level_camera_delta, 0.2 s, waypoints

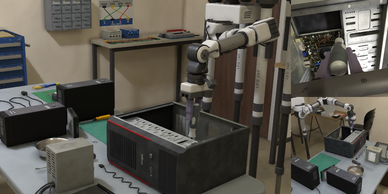R 175 490 1443, -5 100 -6, -70 -8 -71, 31. Base. Camera 731, 0 28 96, 100 -1 0

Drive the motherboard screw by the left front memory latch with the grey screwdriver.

R499499498504436503491 B500500500
